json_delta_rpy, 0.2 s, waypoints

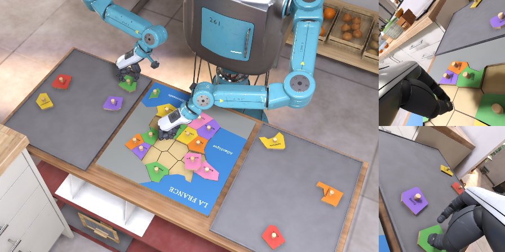R 391 -271 76, 1 0 -100, 47 -88 0, 14, tips 15 27 124, 15 68 126, 6 44 74. L 552 -18 75, 4 -3 -100, -72 69 -5, 0, tips 15 -39 125, 17 -52 126, 7 -44 75. Base. Camera 1258 395 1281, -52 -25 -81, -45 90 1

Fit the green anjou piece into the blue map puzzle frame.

{"right": {"position": {"x": -1.1, "y": -1.4, "z": -0.3}, "rotation": {"roll": -0.1, "pitch": 0.2, "yaw": -0.3}, "grip": 0.14, "thumb": {"thumb_x": -0.1, "thumb_y": 0.1, "thumb_z": 0.0}, "index": {"index_x": 0.3, "index_y": -0.1, "index_z": -0.2}, "middle": {"middle_x": -0.1, "middle_y": -0.3, "middle_z": -0.4}}, "left": {"position": {"x": 0.1, "y": 0.2, "z": 0.2}, "rotation": {"roll": -0.1, "pitch": 0.0, "yaw": 0.1}, "thumb": {"thumb_x": 0.0, "thumb_y": -3.0, "thumb_z": -1.5}, "index": {"index_x": 1.0, "index_y": 4.5, "index_z": -1.5}, "middle": {"middle_x": 0.0, "middle_y": 0.0, "middle_z": -1.1}}, "base": {"forward": 0.0, "left": -0.1, "turn_left": 0.0}}
